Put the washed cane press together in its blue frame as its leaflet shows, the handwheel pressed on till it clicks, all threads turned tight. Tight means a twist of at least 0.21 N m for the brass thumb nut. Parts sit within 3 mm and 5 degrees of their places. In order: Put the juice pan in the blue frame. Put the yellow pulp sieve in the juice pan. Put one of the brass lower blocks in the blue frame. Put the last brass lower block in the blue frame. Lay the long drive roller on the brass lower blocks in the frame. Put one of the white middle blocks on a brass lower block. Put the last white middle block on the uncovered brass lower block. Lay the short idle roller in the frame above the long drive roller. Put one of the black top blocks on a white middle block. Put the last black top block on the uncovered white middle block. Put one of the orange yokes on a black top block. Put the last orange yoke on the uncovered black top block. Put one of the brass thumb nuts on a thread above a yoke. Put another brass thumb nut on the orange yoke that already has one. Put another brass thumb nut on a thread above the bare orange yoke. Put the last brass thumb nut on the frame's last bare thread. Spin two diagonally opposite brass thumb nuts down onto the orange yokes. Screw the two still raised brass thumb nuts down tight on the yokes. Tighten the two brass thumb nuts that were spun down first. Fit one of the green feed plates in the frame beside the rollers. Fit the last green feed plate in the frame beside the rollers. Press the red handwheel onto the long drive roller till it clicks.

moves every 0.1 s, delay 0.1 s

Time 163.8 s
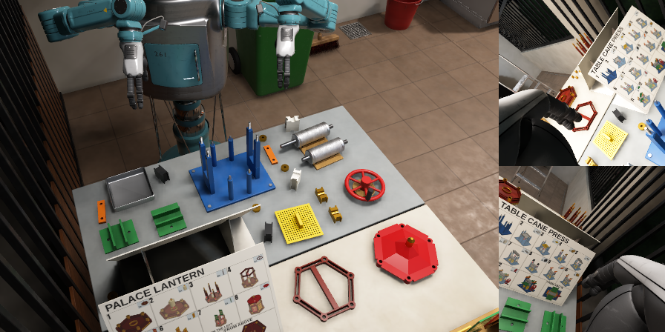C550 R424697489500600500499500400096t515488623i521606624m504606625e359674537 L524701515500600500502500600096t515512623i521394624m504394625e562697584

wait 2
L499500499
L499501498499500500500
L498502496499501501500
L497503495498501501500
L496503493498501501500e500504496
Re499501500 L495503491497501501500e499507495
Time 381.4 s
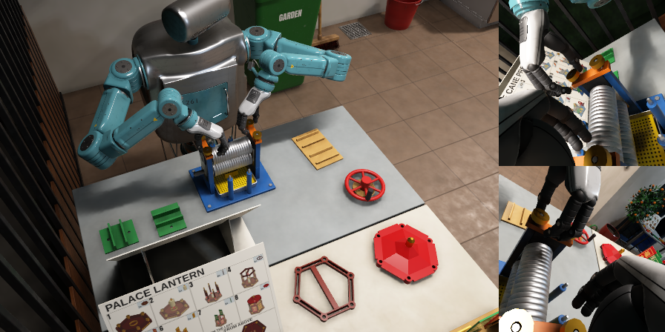C550 R471749481500600500599500489041t515512625i521568625m504569625e386739470 L499749506500600500560500580039t512486625i521431625m504431625e573728558

R513500502t503512499 L495500489t500493500
R513500496t500514499 L491500492t502491500
R510500491t498513499 L488500496t504490500
R505500487t496510499 L486500500t507489499
R500500486t494506499 L486500506t510490499
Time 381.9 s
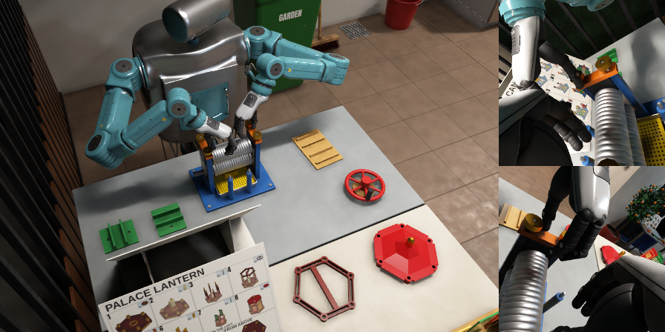C550 R477749480500600500599500489027t523527624i521568625m504569625e392738470 L496749502500600500560500580033t506480624i521431625m504431625e571728553

R495500488t493502499 L488501511t512492500
R490500491t492498500 L494501515t512499501
R488501494t492495501 L500502515t509504502
R487501499t494491502 L506502513t506508502
R487501505t496489502 L510501510t502511502
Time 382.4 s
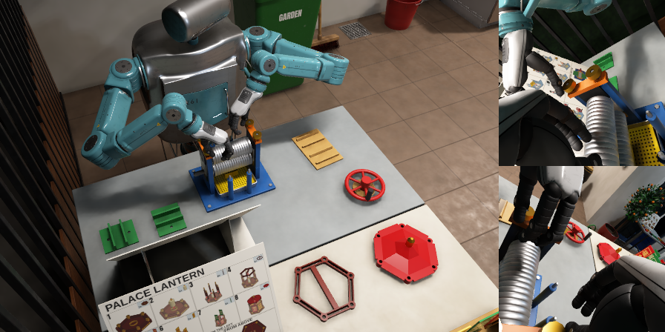C550 R474749475500600500599500489019t513535622i521568625m504569625e389738470 L493749507500600500560500580018t520465623i521431625m504431625e570727552

R490501509t500487502 L513501506t498513502
R493501513t503488502 L514501500t496513502e509501514
R499501515t506490502 L513501495t494512502
R504500515t509496501 L512500490
R510500511t512501501 L507501487t491502500
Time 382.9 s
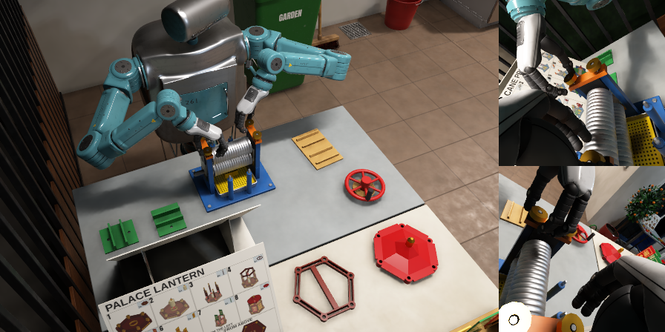C550 R470749481500600500599500489039t508514625i521568625m504569625e386739470 L498749507500600500560500580038t525485625i521431625m504431625e573727558

R513500507t511507500 L502501486t490496500
R514500501t509512499 L495501487t490490499
R513501495t504515499 L491500490t491485498
R510500491t500515498 L487500495t495482498
R505500488t497512499 L486500500t501482498
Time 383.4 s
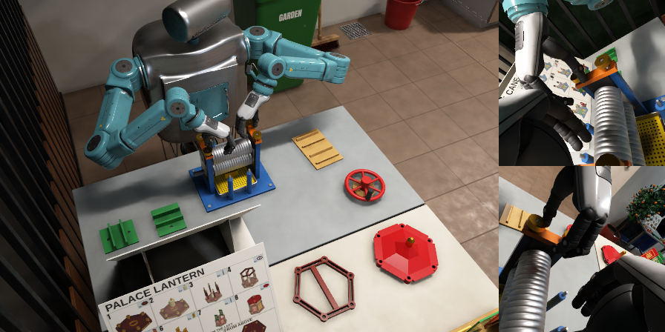C550 R476749481500600501599500489033t523521625i521568625m504569625e391738470 L497749502500600500560500580038t507484624i521431625m504431625e571727554

R500500486 L487500506t506486499
R495500487t494502500 L489500510t507491499
R491500490t492499500 L494501513t508497500
R488501494t491495500 L500501514t508503501
R486501499t492492501 L505501513t508507503
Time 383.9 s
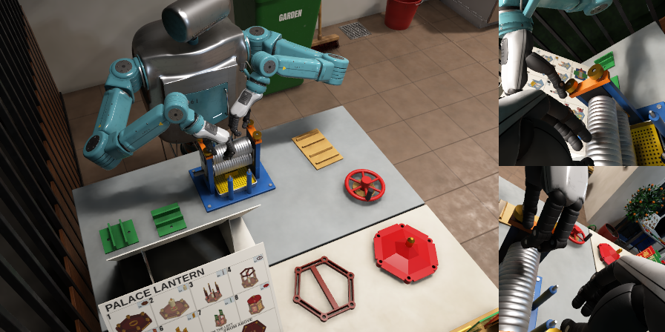C550 R475749476500600500599500489018t519535622i521568625m504569625e391738470 L493749506500600500560500580016t511462621i521431625m504431625e570727551

R487501504t494488502 L509501511t506512504
R490501510t498486503 L513502506t503516504
R494501513t501486503 L516502501t499519504
R499501515t505489502e498497500 L516502496t494522504
R505501515t508494501 L514502492t493523504
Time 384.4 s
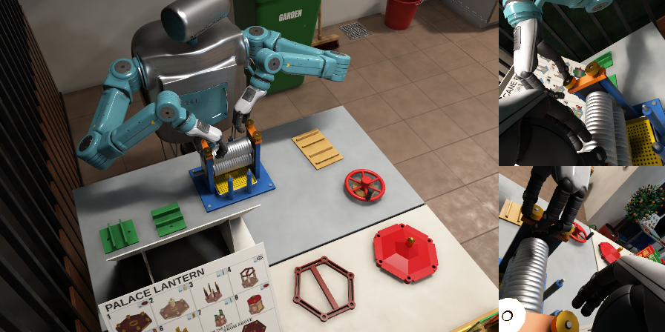C550 R469749478500600500599500489032t506521624i521568625m504569625e386739470 L496749508499600500560500580018t528465622i521431625m504431625e573727556

R510501511t511500501 L511502487t488520503
R514501506t511505501 L505502484t485510501
R514500501t509511500 L496501487t487499500
R513500496t504515499 L491500491t488491499
R510500491t500516498 L488500495t491486499
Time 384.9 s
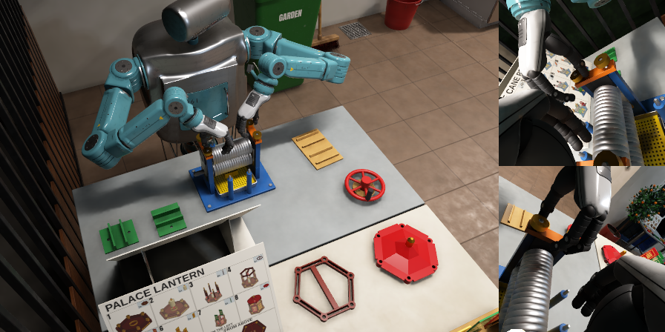C550 R475749482500600500599500489039t521515626i521568625m504569625e390738470 L498749503500600501560499580048t514494625i521431625m504431625e572728555

R506500487t497513498 L487500499t496482499
R500500486t496509499 L487500504t503481499
R495500487t494504500 L488500509t508482499
R490500491t493500500 L492500514t513486500
R488500495t493497500 L497501516t515493501
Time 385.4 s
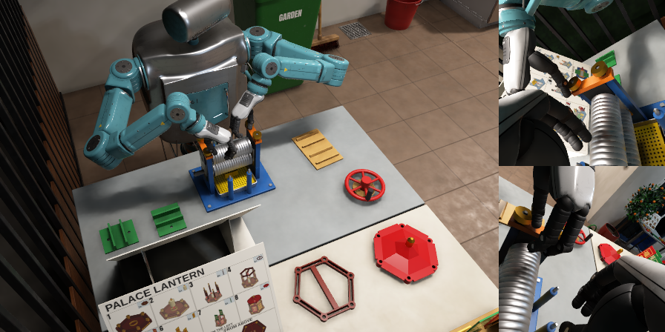C550 R476749476500600500599500489021t519533623i521568625m504569625e391738470 L493749504500600500560500580023t502470622i521431625m504431625e570727551

R487501500t494493501 L505502514t513501502
R487501505t496489502i500501500 L510502511t511509503i500499500
R486501510t499482502i500504500m500504500 L515502510t507518504i500496500m500496500
R485501515t502481502i500504500 L520502510t502525504e512500523
R489501513t506483502 L518503508t496529505
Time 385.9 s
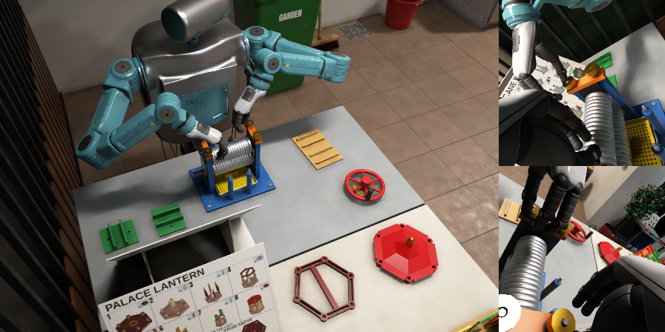C550 R469749477500600500599500489030t508525623i521570625m504571625e385739470 L496749509499600500560500580014t526459620i521429625m504430625e572727556

R497500506t506493501 Lt493528503
Rt503502500 Lt492511501
Rt501506500 Lt494498500
Lt495492500
R500500500t500503500
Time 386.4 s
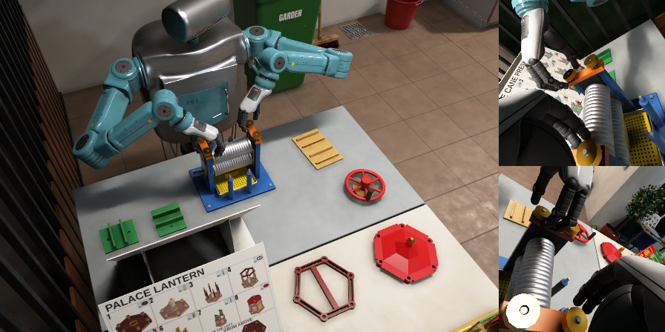C550 R467749480500600500599500489039t515519624i521572625m504573625e383739471 L500749511500600500560500580043t516485625i521428625m504427625e575728561

R503500501t500504500i500496500m500496500 L500500497t500495500i500504500m500504500
R510500505t500505499i500498500m500499500 L499499489t500494500
R516499507t500501500i500499500 L499499483t501494499m500502500
R516500505t500504499i500499500m499500500 L498500483t501485496i500508498m500504498
R515500502t501518497i500493498m500496499 L496500485t502473493i500512497m500506498
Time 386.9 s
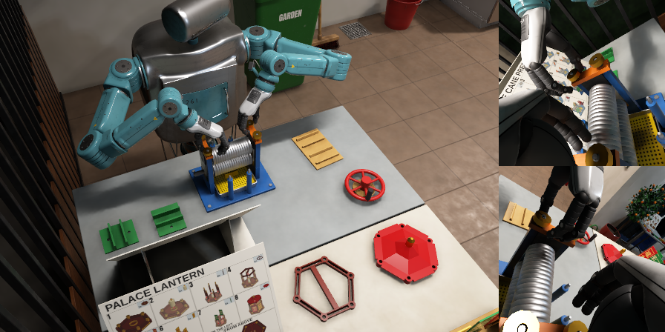C550 R471749482500600500599500489041t515515625i521570625m504572625e386738470 L499749506500600501560499580037t514483625i521431625m504431625e574728558

R514500497t501530493i500486496m500493498 L491500488t504468492i499513496m500507498
R511500492t500533492i500485496m500492498 L487500493t506475493i499509497m500506498
R507500488m500493498 L486500498t502513504i500490503m500495502
R503500488t498485504i500510503m500503502 L489500503
R499500489 L491500508
